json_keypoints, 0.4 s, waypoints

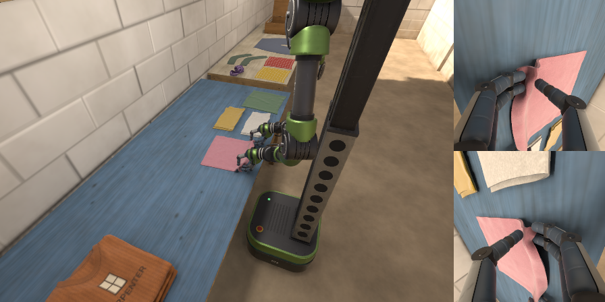R 294 -93 832, 56 0 -83, -83 1 -56, 14, tips 0 -19 145, 12 12 146, -12 12 146. L 296 135 830, 56 0 -83, 83 -1 56, 15, tips 0 17 145, 12 -15 146, -12 -14 146. Base. Camera 26 976 1725, 29 -69 -67, -93 -37 -2
{"right": {"points": [226.9, -92.4, 931.0, 308.2, -92.9, 841.2, 280.3, -92.7, 822.3], "thumb": [0.0, -18.6, 144.9], "index": [11.5, 12.1, 146.3], "middle": [-11.5, 12.2, 146.3]}, "left": {"points": [228.3, 135.8, 929.7, 310.0, 135.4, 840.2, 281.4, 135.6, 820.7], "thumb": [0.0, 17.2, 144.8], "index": [11.5, -14.6, 146.1], "middle": [-11.5, -14.4, 146.0]}, "base": [0.0, 0.0, 0.000]}

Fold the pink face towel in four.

{"right": {"points": [214.4, -92.6, 975.8, 299.7, -93.0, 886.7, 250.4, -92.6, 857.8], "thumb": [0.0, -27.2, 145.2], "index": [11.5, 26.9, 146.7], "middle": [-11.5, 27.1, 146.3]}, "left": {"points": [216.7, 135.0, 974.6, 301.5, 134.6, 885.2, 252.8, 135.0, 856.8], "thumb": [0.0, 28.0, 145.6], "index": [11.5, -26.8, 146.9], "middle": [-11.5, -26.3, 146.8]}}
